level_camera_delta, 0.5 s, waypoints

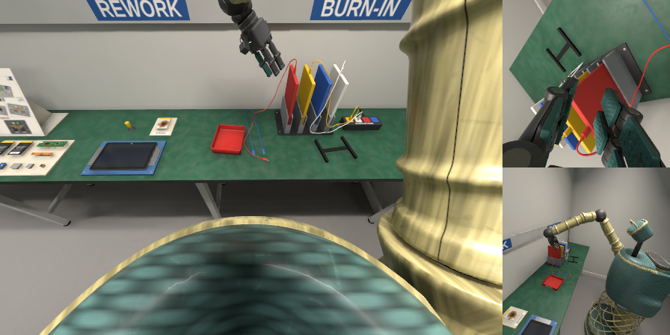R 84 287 659, 59 80 -6, -51 43 75, 32. Base. Camera 608, 0 81 58, 100 0 0

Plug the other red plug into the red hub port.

R482584422445439507500 B500500500
